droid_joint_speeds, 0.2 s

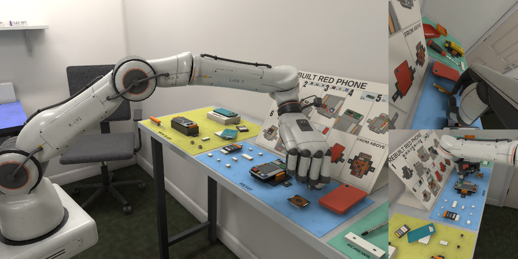R joints 30 50 51 -73 102 63, 606 -484 9, -9 -2 -100, -50 -87 6, 0, tips 24 51 154, 25 83 158, 9 62 105, -14 57 93, -31 56 84. Torso joints 369. Camera -74 -772 433, 64 68 -35, 72 -69 -2

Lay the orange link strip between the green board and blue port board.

[0.02, -0.57, 0.98, 0.29, -1.05, 1.11, 1.00, 0.000, 0.000, 0.000, 0.000, 0.000, 0.000, 0.000, 0.000, 0.000, 0.000, 0.000, 0.000, 0.000, 0.000, 0.000, -0.001]
